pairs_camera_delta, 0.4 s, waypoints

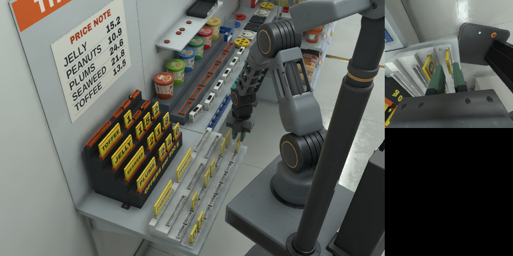R 180 29 1504, 0 75 66, 92 27 -30, 20. Base. Camera 1897, 0 -75 -66

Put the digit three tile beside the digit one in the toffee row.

position x=+1 y=+17 z=+16 rotation rx=-0.1 ry=+0.3 rz=-0.4 grip=-5 | base forward=+0 left=+0 turn_left=+0.0
